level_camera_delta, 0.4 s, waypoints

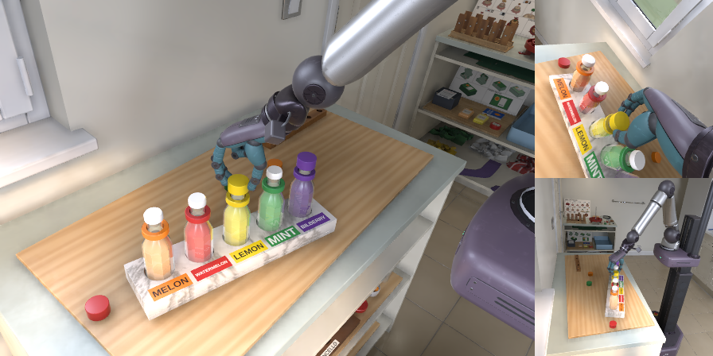R -19 465 605, 0 100 0, -94 0 35, 32, tips 15 22 125, 24 70 125, 6 69 125, -10 43 56, -22 42 51. Base. Camera 1491, 4 60 80, 100 -7 0

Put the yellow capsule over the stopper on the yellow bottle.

R499479500500500500522t500487500i500514500m500514500r500498504l500500503 B500500500
